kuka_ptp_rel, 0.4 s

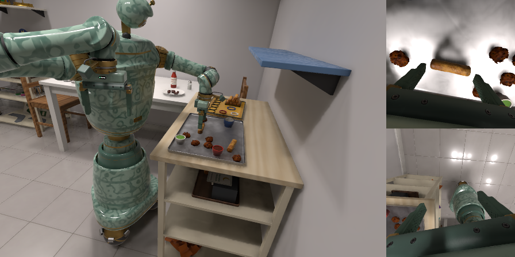R joints 133 78 -98 131 -116 128 -116, 363 -326 220, 0 0 -100, -82 -58 0, 110. L joints 85 35 -79 111 -143 118 51, 466 132 52, 0 0 -100, 30 -95 0, 101. Torso joints 235. Base. Camera 852 -699 460, -42 80 -44, 86 50 8

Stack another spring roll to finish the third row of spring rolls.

L: PTP_REL {A1 -1.49, A2 -0.28, A3 -0.47, A4 -0.59, A5 -0.90, A6 -1.37, A7 0.40}
